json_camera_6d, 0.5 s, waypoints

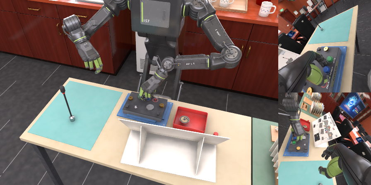R -210 -117 1143, 2 72 70, 66 51 -55, 31, tips 15 24 124, 24 70 125, 6 70 125, -10 40 66, -21 40 59. L 50 21 1313, 2 72 69, 90 -32 31, 31, tips 14 -24 124, 24 -70 126, 6 -69 125, -10 -40 66, -22 -39 59. Base. Camera 1789, -2 -72 -69
{"right": {"position": [-0.210, -0.117, 1.143], "rotation": [0.753, -0.470, 0.460, 0.657, 0.513, -0.553], "gripper": 0.031, "thumb": [0.015, 0.024, 0.124], "index": [0.024, 0.070, 0.125], "middle": [0.006, 0.070, 0.125], "ring": [-0.010, 0.040, 0.066], "little": [-0.021, 0.040, 0.059]}, "left": {"position": [0.050, 0.021, 1.313], "rotation": [-0.442, -0.616, 0.652, 0.897, -0.321, 0.305], "gripper": 0.031, "thumb": [0.014, -0.024, 0.124], "index": [0.024, -0.070, 0.126], "middle": [0.006, -0.069, 0.125], "ring": [-0.010, -0.040, 0.066], "little": [-0.022, -0.039, 0.059]}, "base": [0.000, 0.000, 0.000]}

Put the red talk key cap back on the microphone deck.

{"right": {"position": [-0.210, -0.117, 1.143], "rotation": [0.754, -0.468, 0.461, 0.657, 0.515, -0.551], "gripper": 0.031, "thumb": [0.016, 0.024, 0.124], "index": [0.024, 0.069, 0.125], "middle": [0.006, 0.069, 0.125], "ring": [-0.010, 0.040, 0.066], "little": [-0.022, 0.040, 0.059]}, "left": {"position": [0.054, 0.009, 1.297], "rotation": [-0.439, -0.618, 0.652, 0.898, -0.321, 0.300], "gripper": 0.032, "thumb": [0.014, -0.024, 0.124], "index": [0.024, -0.070, 0.126], "middle": [0.006, -0.069, 0.125], "ring": [-0.010, -0.040, 0.066], "little": [-0.021, -0.039, 0.059]}, "base": [0.000, 0.000, 0.000]}
